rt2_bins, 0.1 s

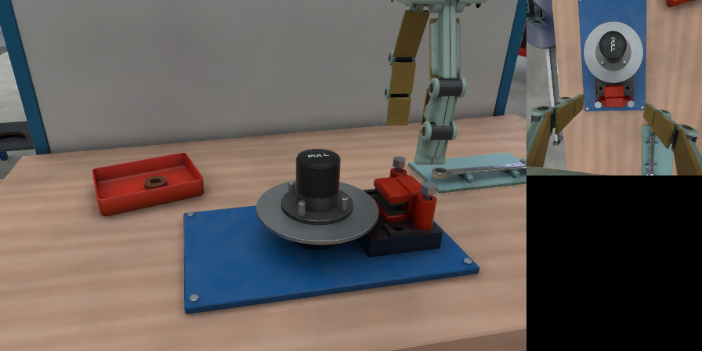R 652 -585 163, -1 2 -100, 99 -16 -1, 130. Camera 144 -305 372, 89 -14 -44, -16 -99 -3

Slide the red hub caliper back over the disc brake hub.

0 128 126 122 128 129 139 66
